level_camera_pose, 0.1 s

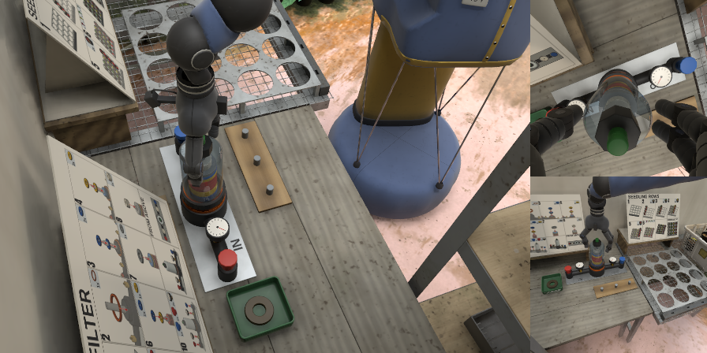R -69 775 580, 1 100 1, 8 -1 100, 90, tips 0 -57 177, 15 56 178, -15 55 178. Base. Camera 981, 6 82 56, 100 -7 0
R483694395501600501508499600090t500500500i500500500m500500500 B500500500

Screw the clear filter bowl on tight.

R483694395500600500467500594091t500499500i500501500m500501500
